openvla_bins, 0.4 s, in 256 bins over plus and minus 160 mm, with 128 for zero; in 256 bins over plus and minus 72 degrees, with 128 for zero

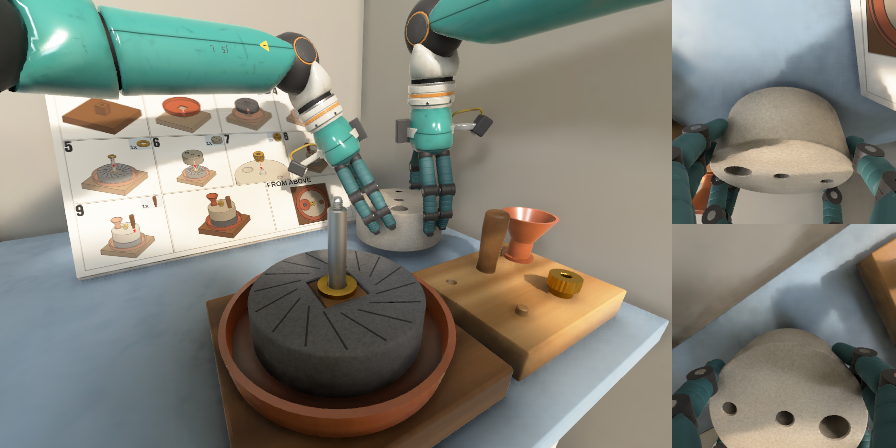R 141 -30 458, 8 89 45, 0 45 -89, 104, tips 0 -62 147, 12 51 148, -12 67 147. L 62 -27 461, 51 80 33, 0 -38 93, 110, tips 0 64 146, 12 -57 147, -12 -68 147. Base. Head 8 22. Camera 1004, 0 -93 -37

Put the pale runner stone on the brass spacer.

127 125 127 128 128 128 182 128 128 128 128 128 128 128 128 128 128 125 127 128 128 128 192 128 128 128 128 128 128 128 128 128 128 128 128 128 128
